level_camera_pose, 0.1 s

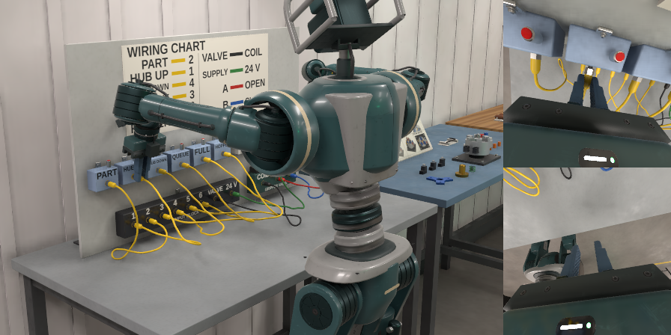R 219 446 1959, 19 97 -18, 67 0 74, 28. L -308 507 1807, -18 97 17, 67 0 74, 13. Base. Camera 723, 0 26 97, 100 1 0
R555611740519597482567500574028 L423627702482597517567500574013 B500500500

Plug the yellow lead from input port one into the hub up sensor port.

R555612740519597482567500574028 L422627703481597517567500574000
